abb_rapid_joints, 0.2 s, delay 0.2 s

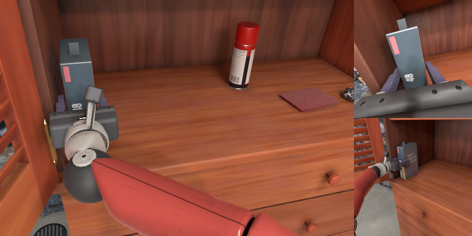R joints -2 8 37 89 78 -40 -81, 639 241 135, 100 -1 0, -1 -100 0, 64. Torso joints 102. Camera 79 243 454, 78 -29 -56, -32 -95 4
MoveAbsJ [-1.8,8.2,37.1,89.0,78.4,-40.2,-81.2], vmax, fine, tool0;
g_MoveTo 64.4;
Set_torso [101.6];

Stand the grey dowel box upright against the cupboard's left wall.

MoveAbsJ [-1.2,-2.0,36.6,98.9,82.1,-39.1,-78.2], vmax, fine, tool0;
